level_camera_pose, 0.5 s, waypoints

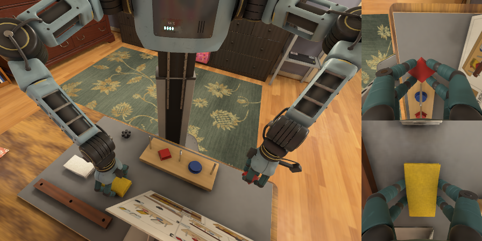R -193 617 259, 0 100 0, 38 0 92, 51, tips 19 -34 131, 19 34 131, -19 33 131, -19 -34 131. L 277 512 254, 0 100 -1, -40 0 -92, 16, tips 19 15 130, 19 -17 131, -19 -17 131, -19 16 131. Base. Camera 651, 6 72 69, 100 -8 0
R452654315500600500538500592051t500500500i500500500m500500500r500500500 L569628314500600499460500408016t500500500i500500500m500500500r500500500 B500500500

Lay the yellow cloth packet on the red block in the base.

R463640322500600500496500600036t500508499i500487498m500487498r500512498 L569628314500600499460500408001t500494498i500512495m500513495r500488495
